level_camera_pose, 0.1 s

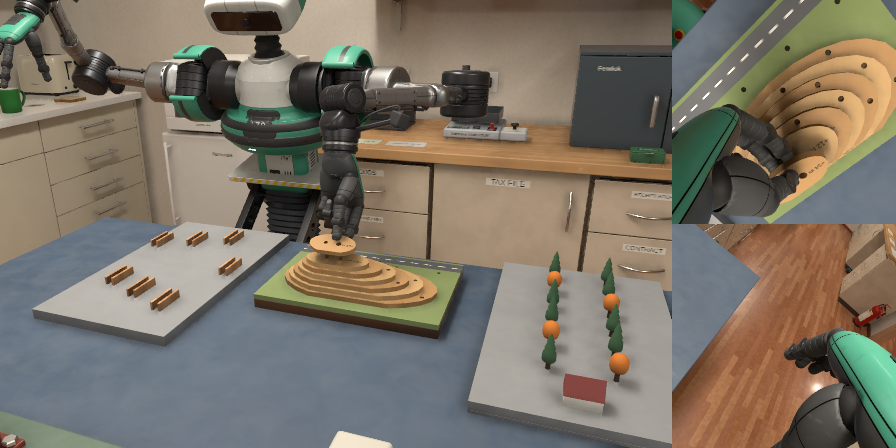R -660 129 1257, -1 100 0, -36 0 -93, 96, tips 15 -12 123, 21 106 124, 4 106 125, -13 107 122, -28 104 102. L -6 341 871, -30 61 -74, -29 -79 -54, 2, tips 18 -48 122, 22 -66 127, 3 -65 126, -10 -40 66, -21 -39 60. Base. Camera 453, -1 35 94, 100 2 0
R335532564499600500464500407096t500500500i500500500m500500500r500500500l500500500 L498585468470561426471421446002t500500500i500500500m500500500r500500500l500500500 B500500500

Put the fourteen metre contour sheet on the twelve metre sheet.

L499586468470561426471421446000t499489495i499508498m500504498l501500500
